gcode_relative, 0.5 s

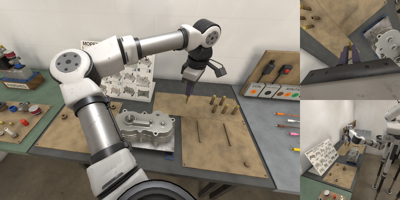R 681 -100 1019, 0 0 -100, -89 46 0, 12. Base. Camera 251 10 1388, 70 8 -71, 12 -99 0

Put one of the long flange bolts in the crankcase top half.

G91 G1 X-46.6 Y107.3 Z21.7 A0.1 B0.4 C15.0 S0.0
